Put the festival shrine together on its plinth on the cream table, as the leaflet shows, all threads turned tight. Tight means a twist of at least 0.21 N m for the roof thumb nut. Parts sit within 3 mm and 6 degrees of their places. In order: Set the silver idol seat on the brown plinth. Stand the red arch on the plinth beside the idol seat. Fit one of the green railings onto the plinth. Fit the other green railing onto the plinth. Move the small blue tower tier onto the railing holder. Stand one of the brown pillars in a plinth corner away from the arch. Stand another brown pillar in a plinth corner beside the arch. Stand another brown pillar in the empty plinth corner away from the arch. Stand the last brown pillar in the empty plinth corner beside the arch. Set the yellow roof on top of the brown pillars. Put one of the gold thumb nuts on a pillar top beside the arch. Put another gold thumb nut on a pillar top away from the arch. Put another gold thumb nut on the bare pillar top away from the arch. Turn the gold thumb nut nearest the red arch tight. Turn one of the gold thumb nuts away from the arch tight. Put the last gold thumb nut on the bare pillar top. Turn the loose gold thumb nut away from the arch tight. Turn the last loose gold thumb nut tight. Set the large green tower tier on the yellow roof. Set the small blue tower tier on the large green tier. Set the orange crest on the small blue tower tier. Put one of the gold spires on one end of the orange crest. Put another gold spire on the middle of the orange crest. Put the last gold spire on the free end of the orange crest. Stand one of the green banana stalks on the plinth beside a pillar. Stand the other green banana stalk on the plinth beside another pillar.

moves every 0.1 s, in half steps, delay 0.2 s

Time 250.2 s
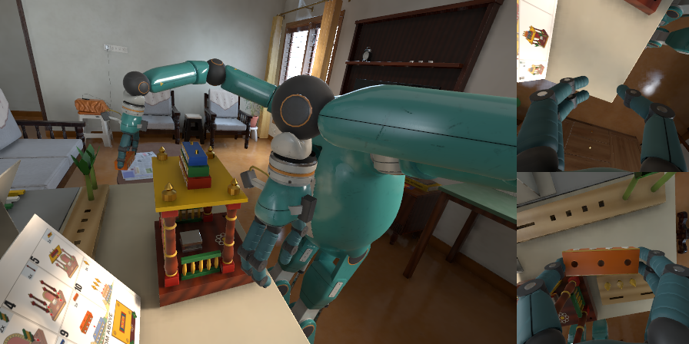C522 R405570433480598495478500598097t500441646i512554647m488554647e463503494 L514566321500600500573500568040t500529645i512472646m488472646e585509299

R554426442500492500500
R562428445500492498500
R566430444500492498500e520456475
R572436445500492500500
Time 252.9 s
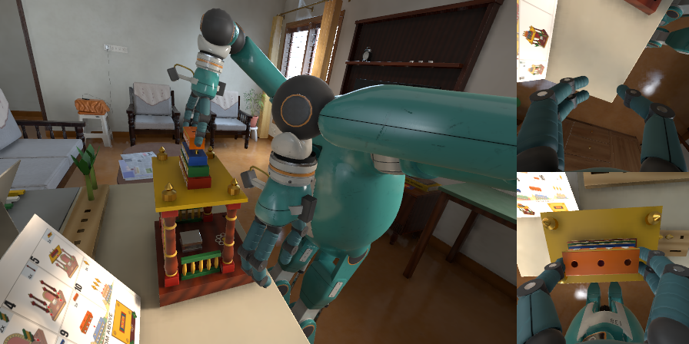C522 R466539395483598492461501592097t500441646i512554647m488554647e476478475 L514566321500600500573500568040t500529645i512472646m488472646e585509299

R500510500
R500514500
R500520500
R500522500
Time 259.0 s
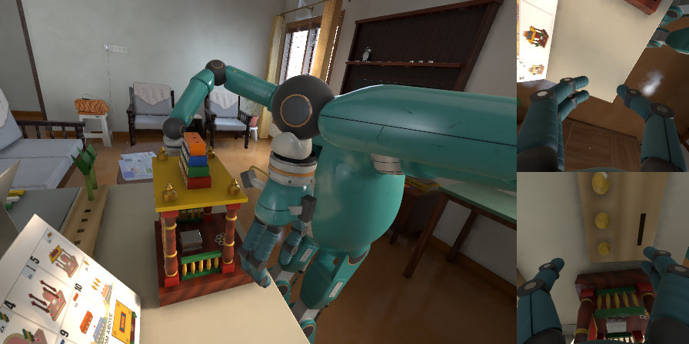C522 R439610448502600501595498532114t500434645i512565647m488565646e463505501 L514566321500600500573500568040t500529645i512472646m488472646e585509299

hold
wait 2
R500514502t500509500i500491500m500491500
R500530502500500502500t500513500i500488500m500487500
R502538502i500488500m500488500
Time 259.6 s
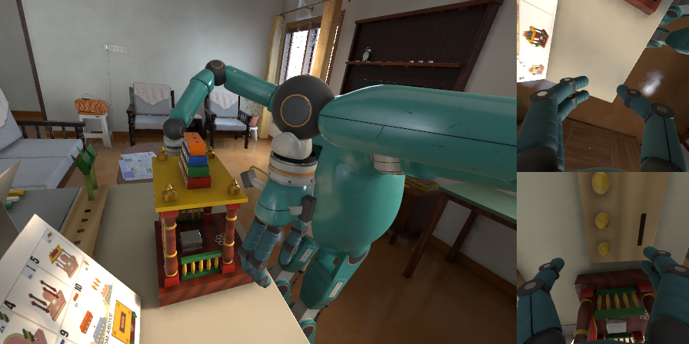C522 R439611448502600500595498532111t500435646i512564647m488564646e463506501 L514566321500600500573500568040t500529645i512472646m488472646e585509299

R502536500t500507500i500488500m500488500
R500532500t500504500i500488500m500487500
R500528500t500504500i500488500m500487500
R500516500t500506500i500488500m500488500
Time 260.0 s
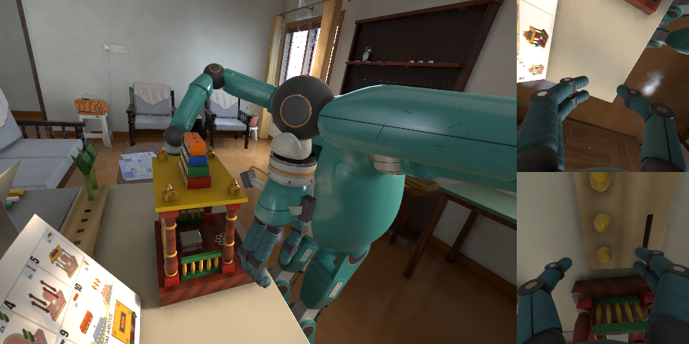C522 R439619448501600501595499532084t500447646i512548647m488548646e461510499 L514566321500600500573500568040t500529645i512472646m488472646e585509299

R500506500t500508500i500488500m500488500
Rt500509500i500488500m500488500
Rt500509500i500488500m500488500
Rt500509500i500489500m500490500
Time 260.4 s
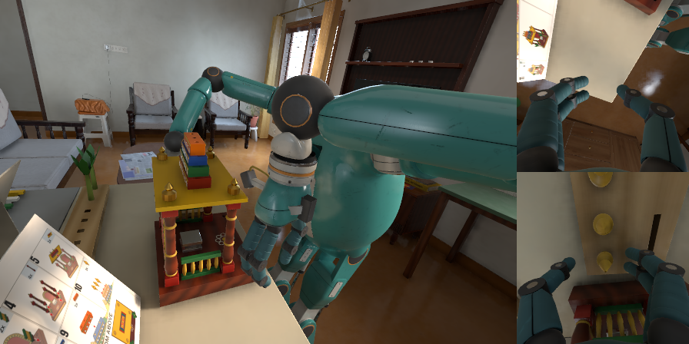C522 R439621448501600500595499532065t500453646i512536647m488535646e461512499 L514566321500600500573500568040t500529645i512472646m488472646e585509299

Rt500505500i500495500m500495500
Rt500505500i500495500m500495500
Rt500505500i500495500m500495500
Rt500505500i500495500
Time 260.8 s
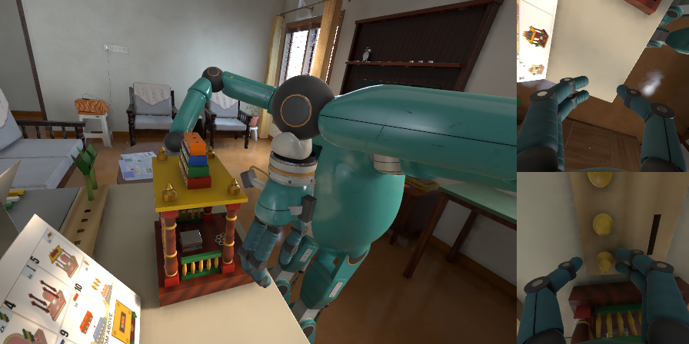C522 R439621448501600500595499532045t500463646i512525647m488525646e461512499 L514566321500600500573500568040t500529645i512472646m488472646e585509299

Rt500505500i500495500m500495500
Rt500505500i500495500m500495500
Rt500505500i500495500m500495500
Rt500506500i500495500m500495500
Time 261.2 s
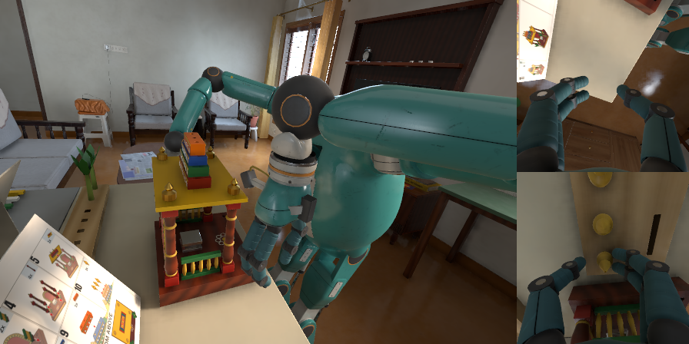C522 R439621448501600500595499532034t500469646i512519647m488519646e461512499 L514566321500600500573500568040t500529645i512472646m488472646e585509299

Rt500506500i500495500m500495500
Rt500506500i500495500m500495500
Rt500506500i500499500m500501500
Rt500506500i500501500m500501500
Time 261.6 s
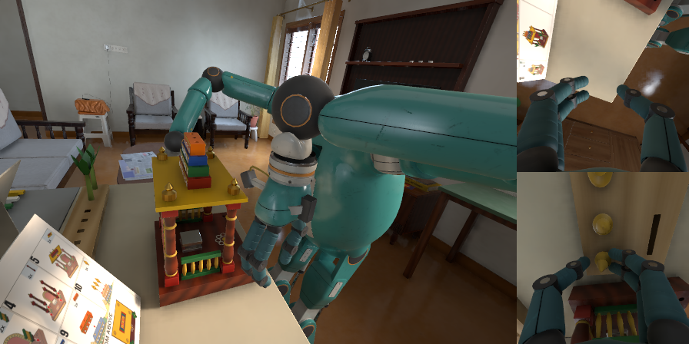C522 R440621448501600500595499532022t500475646i512515647m488514647e461512499 L514566321500600500573500568040t500529645i512472646m488472646e585509299

Rt500506500
Rt500506500
Rt500501499i500498499m500498499
Rt500503498i500494498m500495498
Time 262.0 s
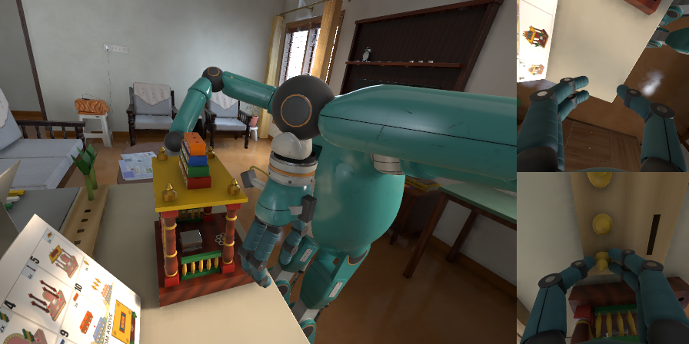C522 R439621448501600500595499532018t500481646i512516647m488516647e461512499 L514566321500600500573500568040t500529645i512472646m488472646e585509299

Rt500503498i500493498m500494498
Ri500495499m500496499
Rt500504499
hold
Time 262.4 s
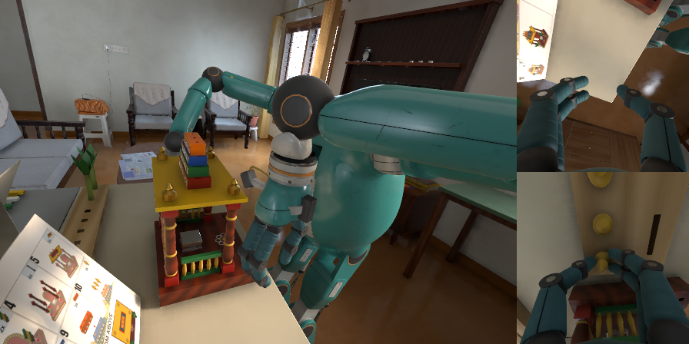C522 R440621448501600500595499532017t500481645i512515647m488515646e461512499 L514566321500600500573500568040t500529645i512472646m488472646e585509299

hold
R500482500
R500460500
R500436500
R500418500
R500404500e522446524
